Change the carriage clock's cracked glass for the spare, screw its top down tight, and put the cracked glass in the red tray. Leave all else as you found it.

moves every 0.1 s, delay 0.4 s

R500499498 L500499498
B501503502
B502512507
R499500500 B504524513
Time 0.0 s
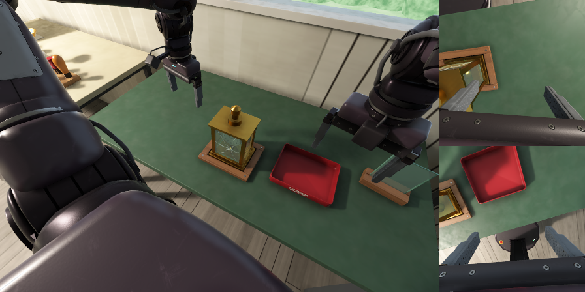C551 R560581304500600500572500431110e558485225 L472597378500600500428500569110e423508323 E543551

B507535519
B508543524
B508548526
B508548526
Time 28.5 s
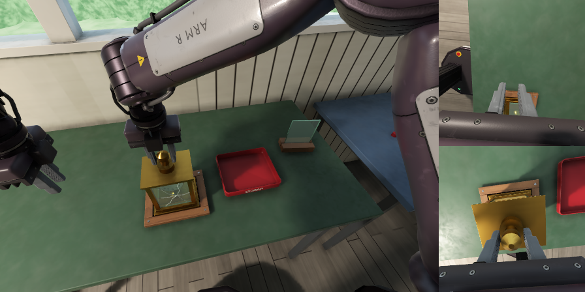C548 R462600328500600500600500501038e526499288 L407595307500600500480500598020e377515241 E492548

R501499499500554500500
R501499498500554500500
R501500498500554500500
R502500499500554500500
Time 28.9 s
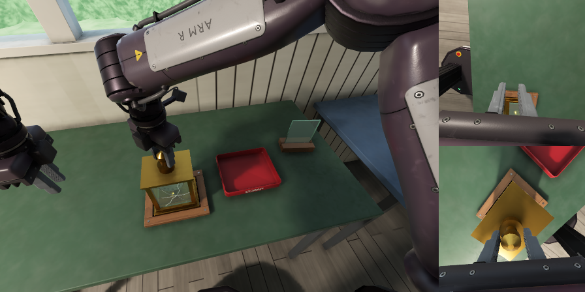C548 R462600328500600500570500429038e529504294 L407595307500600500480500598020e377515240 E492548

R501499499501554500500
R501499499501554500500
R501499499500554500500e498509505
R501499499500554500500e497502500
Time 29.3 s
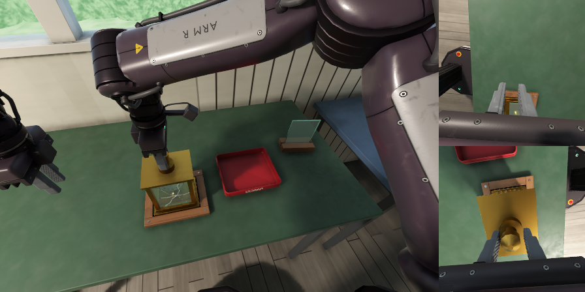C548 R462600328500600500494500400038e531510300 L407595307500600500480500598020e377515240 E492548

R502499499500554500500e497500499
R502500499500554500500e497501500
R501500499500555500500e497502500
R501499499500555500500e497502500
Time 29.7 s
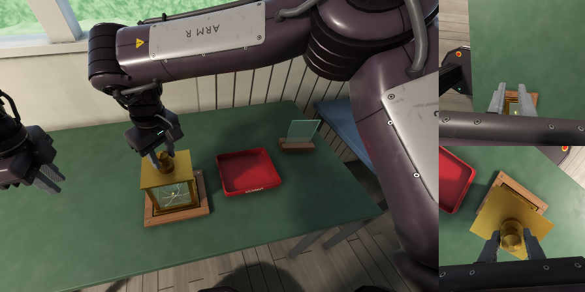C548 R462600328500600500422500437038e531513302 L407595307500600500480500598020e377515240 E492548

R501499499500554500500e498502500
R501499499500554500500e498500499
R502499499500554500500e497500499
R502499498500554500500e498502501
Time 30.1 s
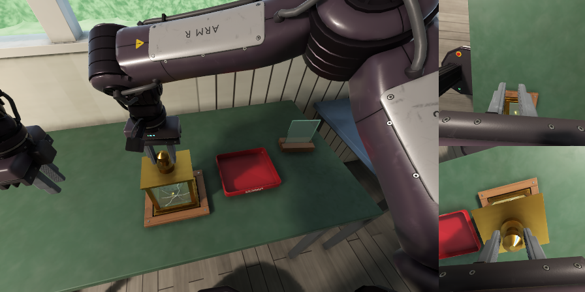C548 R462600328500600500401500516038e531513302 L407595307500600500480500598020e377515240 E492548

R501500499500554500500e498502501
R501500499500554500500e497501500
R501500499500554500500e498501500
R501499499500555500500e498502500
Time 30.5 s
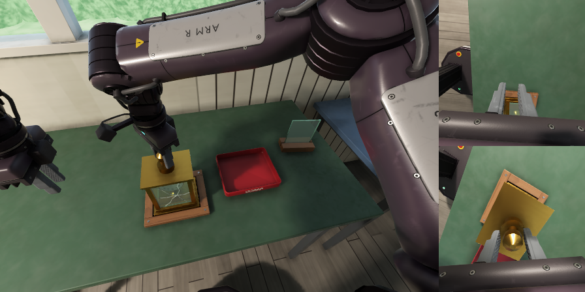C548 R462600328500600500445500583038e531513302 L407595307500600500480500598020e377515240 E492548

R502499499500555500500e498502500
R502499499500554500500e498504501
R501499499500554500500e498502501
R501500499500553500500
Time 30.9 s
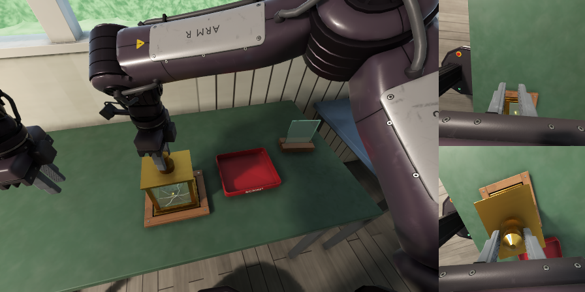C548 R462600328500600500525500597038e531513302 L407595307500600500480500598020e377515240 E492548

R501500498500547500500e499509505
R502500499500539500462e500513507
R501499499500524500500e500516508
R501499499500510500500e499515507
